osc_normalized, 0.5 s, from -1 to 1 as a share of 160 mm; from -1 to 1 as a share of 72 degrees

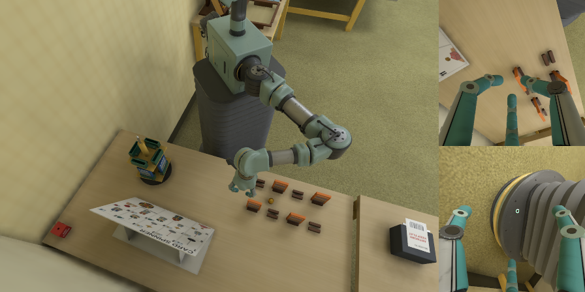R -78 -313 407, -12 48 -87, 42 82 39, 142, tips 0 -82 147, 71 41 147, -71 41 147. L 242 507 926, 0 0 -100, -71 -71 0, 35, tips 0 26 146, 23 -13 147, -22 -13 147. Base. Camera 475 790 1820, -22 -49 -85, -90 43 -1

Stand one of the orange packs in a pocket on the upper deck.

[0.000, 0.000, 0.000, 0.000, 0.000, 0.000, -1.00, 0.000, 0.000, 0.000, 0.000, 0.000, 0.000, 0.000, 0.000, 0.000, -0.191, 0.249, -0.276, 0.000, 0.000, 0.000, 0.50, 0.000, 0.000, 0.000, 0.000, 0.000, 0.000, 0.000, 0.000, 0.000, 0.000, 0.000, 0.000]
